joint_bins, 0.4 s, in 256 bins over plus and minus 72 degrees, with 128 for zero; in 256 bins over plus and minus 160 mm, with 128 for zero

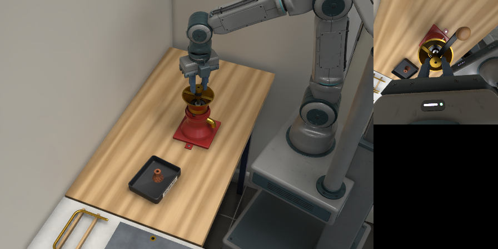R joints -14 2 16 114 -1 64 62, 395 187 205, 0 0 -100, -53 -85 0, 28. Torso joints 418. Camera -198 1104 1194, 39 -56 -73, -82 -57 0

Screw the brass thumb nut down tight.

127 128 127 128 128 129 163 1 128
